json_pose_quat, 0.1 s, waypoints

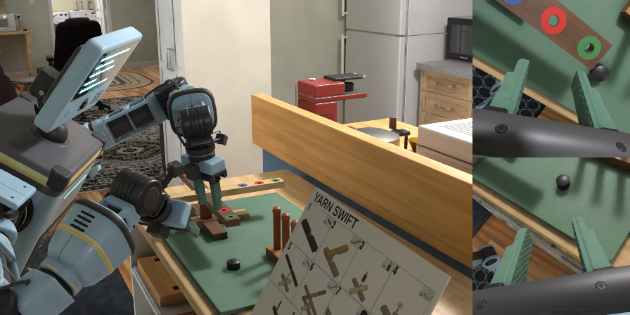R 460 -201 176, 26 72 -65, 94 -35 0, 44. L 489 39 147, 10 12 -99, 72 -69 -1, 47. Base. Camera 664 -1414 682, -7 96 -28, 100 6 -3
{"right": {"position": [0.460, -0.201, 0.176], "rotation": [0.241, -0.745, -0.517, -0.344], "gripper": 0.044}, "left": {"position": [0.489, 0.039, 0.147], "rotation": [0.035, -0.917, -0.391, -0.068], "gripper": 0.047}, "base": [0.000, 0.000, 0.000]}

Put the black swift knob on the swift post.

{"right": {"rotation": [0.242, -0.745, -0.517, -0.345]}, "left": {"position": [0.527, -0.006, 0.130], "rotation": [0.018, -0.892, -0.449, -0.038]}}
